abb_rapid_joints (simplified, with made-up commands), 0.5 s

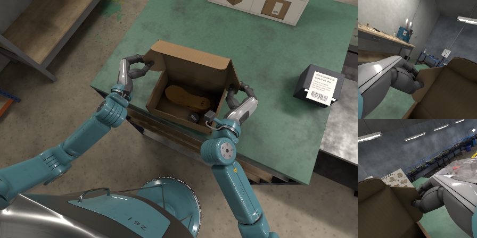R joints 21 23 -38 117 -33 -64 131, 558 -146 174, 81 48 -33, 53 -84 9, 0, tips 16 41 122, 22 53 124, 4 54 123. L joints 17 18 -31 116 -32 -58 123, 560 145 174, 80 -50 -33, -56 -83 -10, 0, tips 16 -40 123, 22 -52 124, 3 -51 123. Torso joints 360. Base. Camera 243 -131 707, 28 19 -94, 36 -93 -8
T_ROB_R: MoveAbsJ [20.8,23.1,-38.1,116.8,-32.8,-64.1,131.0], v10, fine, tool0;
T_ROB_R: g_MoveTo 0.0;
T_ROB_R: Set_thumb [15.8,41.4,122.3];
T_ROB_R: Set_index [22.2,53.1,124.0];
T_ROB_R: Set_middle [4.1,53.9,122.8];
T_ROB_L: MoveAbsJ [16.6,18.2,-31.3,116.4,-31.9,-57.9,123.4], v10, fine, tool0;
T_ROB_L: g_MoveTo 0.0;
T_ROB_L: Set_thumb [16.0,-39.6,123.2];
T_ROB_L: Set_index [21.6,-51.6,124.1];
T_ROB_L: Set_middle [3.3,-51.1,122.9];
Set_torso [360.2];
Set_base [0.0,0.0,0.0];

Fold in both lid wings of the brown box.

T_ROB_R: MoveAbsJ [16.1,11.6,-44.4,112.5,-53.6,-70.7,138.5], v150, fine, tool0;
T_ROB_R: Set_thumb [20.2,67.3,109.4];
T_ROB_R: Set_index [19.2,33.4,114.1];
T_ROB_R: Set_middle [4.2,48.0,120.6];
T_ROB_L: MoveAbsJ [15.0,11.3,-42.5,112.8,-52.9,-67.4,137.1], v150, fine, tool0;
T_ROB_L: Set_thumb [18.4,-68.4,108.3];
T_ROB_L: Set_index [19.8,-34.1,114.8];
T_ROB_L: Set_middle [4.4,-43.3,119.4];
Set_base [0.2,0.1,0.0];
